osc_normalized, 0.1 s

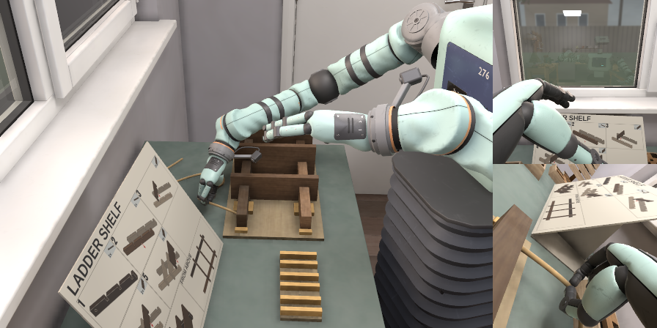R 601 -188 36, 26 13 -96, 59 77 26, 0, tips 15 31 91, 16 45 92, 5 37 53. L 508 194 416, 27 -75 -60, -95 -11 -30, 81, tips 13 10 103, 18 -89 104, 3 -89 105. Base. Camera 722 799 764, -19 -83 -53, -98 22 -1

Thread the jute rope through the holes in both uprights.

[-0.018, 0.028, -0.005, -0.008, 0.005, 0.053, 0.99, 0.000, 0.000, 0.000, 0.000, 0.000, 0.000, 0.000, 0.000, 0.000, 0.000, 0.000, 0.000, 0.000, 0.000, 0.000, -1.00, 0.000, 0.000, 0.000, 0.000, 0.000, 0.000, 0.000, 0.000, 0.000, 0.000, 0.000, 0.000]
